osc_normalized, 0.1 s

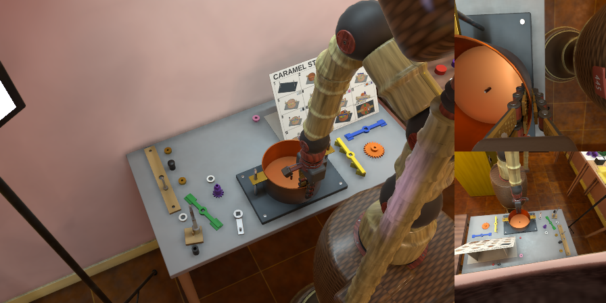R 335 -10 879, 0 0 -100, -98 21 0, 6. Camera -149 565 2067, 52 -31 -79, -59 -81 -7

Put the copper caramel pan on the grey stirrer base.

[-0.001, 0.000, -0.009, -0.003, -0.006, 0.000, 0.67]
